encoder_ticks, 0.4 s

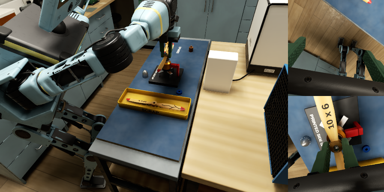R joints 143 3 -94 61 -72 97 -10, 579 3 138, 1 -1 -100, 93 -37 1, 23. L joints 4 139 51 89 132 -99 35, 482 298 273, 0 0 -100, 0 -100 0, 110. Torso joints 316. Base. Camera 502 -753 577, -4 74 -67, 100 -2 -9
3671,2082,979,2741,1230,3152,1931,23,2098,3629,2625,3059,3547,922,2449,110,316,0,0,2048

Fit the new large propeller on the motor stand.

3661,2086,975,2753,1224,3141,1936,0,2098,3629,2625,3059,3547,922,2449,110,316,0,0,2048
